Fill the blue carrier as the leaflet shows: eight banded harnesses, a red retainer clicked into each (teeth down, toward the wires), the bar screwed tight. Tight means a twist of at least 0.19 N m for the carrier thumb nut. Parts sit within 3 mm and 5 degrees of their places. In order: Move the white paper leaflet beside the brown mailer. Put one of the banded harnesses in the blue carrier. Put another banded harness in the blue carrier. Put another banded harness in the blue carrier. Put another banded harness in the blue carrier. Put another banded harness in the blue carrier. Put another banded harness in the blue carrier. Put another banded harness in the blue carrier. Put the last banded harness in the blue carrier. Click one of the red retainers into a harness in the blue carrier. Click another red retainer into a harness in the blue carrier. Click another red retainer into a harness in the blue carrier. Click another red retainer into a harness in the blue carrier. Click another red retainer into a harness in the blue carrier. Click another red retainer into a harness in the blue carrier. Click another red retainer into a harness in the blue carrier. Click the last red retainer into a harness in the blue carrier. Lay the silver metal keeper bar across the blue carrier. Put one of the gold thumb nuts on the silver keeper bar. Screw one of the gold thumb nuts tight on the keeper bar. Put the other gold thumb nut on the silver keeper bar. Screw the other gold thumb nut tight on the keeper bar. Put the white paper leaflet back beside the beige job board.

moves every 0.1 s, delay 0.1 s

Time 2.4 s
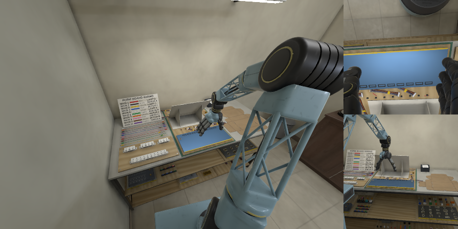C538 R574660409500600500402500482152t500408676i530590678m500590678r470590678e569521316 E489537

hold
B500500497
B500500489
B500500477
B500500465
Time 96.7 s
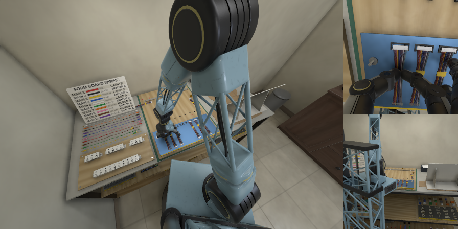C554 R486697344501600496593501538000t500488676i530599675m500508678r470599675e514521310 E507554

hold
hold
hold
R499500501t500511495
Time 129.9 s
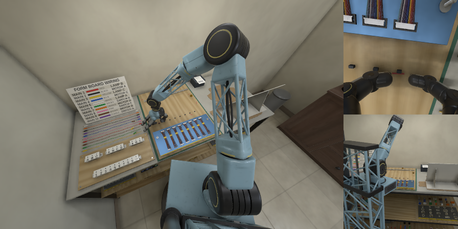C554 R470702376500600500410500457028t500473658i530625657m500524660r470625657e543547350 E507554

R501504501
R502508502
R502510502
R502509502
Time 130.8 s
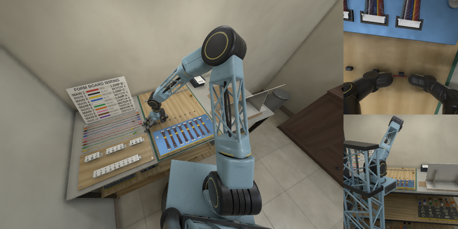C554 R471706377500600500410500457026t500474658i530625657m500524660r470625657e542549351 E507554

Rt500503500m500496500
Rt500504500m500495500
Rt500504500m500495500
Rt500504500
Rt500500499i500498502m500498499r500498502
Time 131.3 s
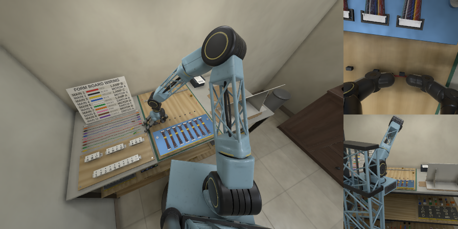C554 R471706377500600500410500457019t500477658i530625657m500519660r470625657e542549351 E507554

Rt500500499i500495504r500495504
Ri500494505m500498499
R500501499i500494505r500496503
Rr500496503
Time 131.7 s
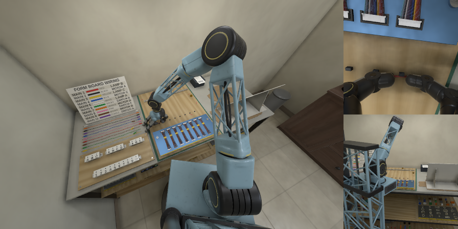C554 R471706377500600500410500457019t500477657i530620661m500519660r470620661e542549351 E507554

hold
R500500499
R500498499t500501500i500498501r500498501
R500494500
R500490500
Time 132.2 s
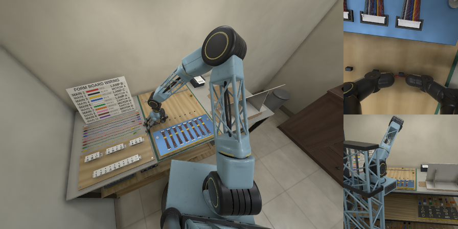C554 R471706377500600500410500457019t500477657i530615664m500519660r470615664e542549351 E507554

R501489500500507500500
R501490500500519500500
R500491499500530500500
R500490498500535500500
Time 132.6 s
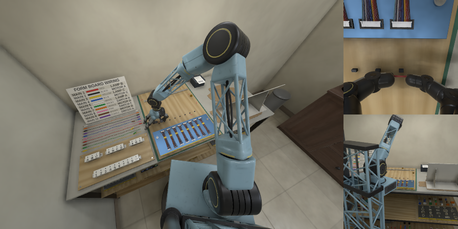C554 R471702377500600500404500472019t500477657i530615664m500519660r470615664e542545349 E507554

R501489496500538500500
R503489493500540500500e490483481
R505491489500542501500
R506493487500543501500
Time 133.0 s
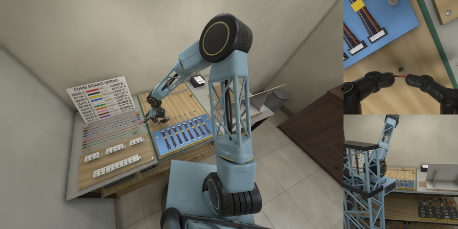C554 R472698375500600500404500526019t500477657i530615664m500519660r470615664e537538342 E507554

R507495483500544500500
R507497482500546500500
R508498481500547500500
R508499481499547500500
